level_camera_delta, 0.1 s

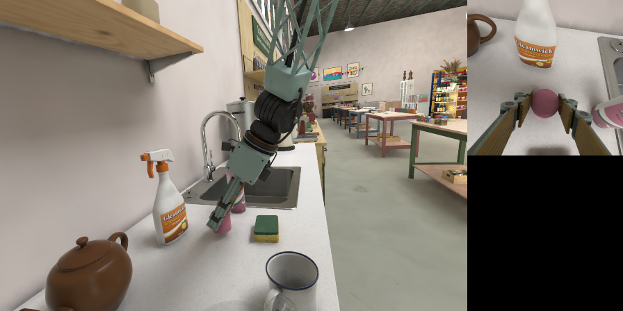R -70 295 572, -51 84 18, 33 0 95, 56. Camera 355, -2 21 98, 100 10 0

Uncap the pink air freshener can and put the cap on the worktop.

R500519500500500500495
